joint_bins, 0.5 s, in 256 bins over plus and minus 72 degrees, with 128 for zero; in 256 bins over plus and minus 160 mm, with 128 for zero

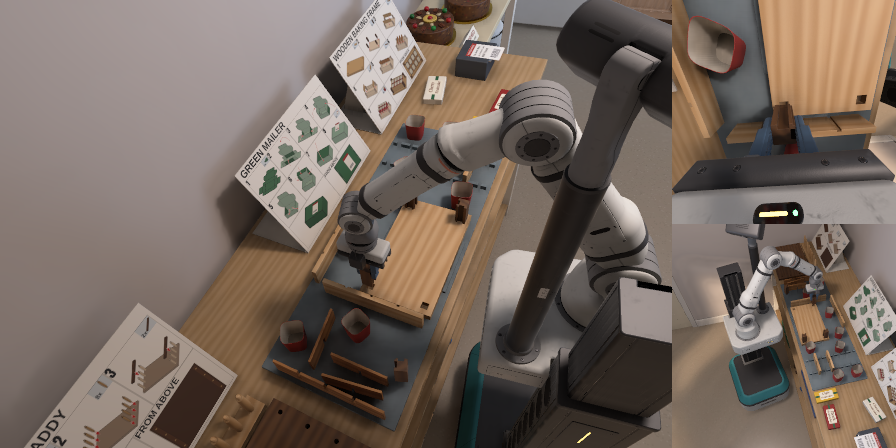R joints -96 27 108 0 45 -75, 4 500 104, 0 0 -100, -16 -99 0, 28. Torso joints 512. Base. Camera -515 263 1033, 54 30 -79, 30 -94 -15

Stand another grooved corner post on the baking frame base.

128 131 129 128 125 128 36 128 128 128 128
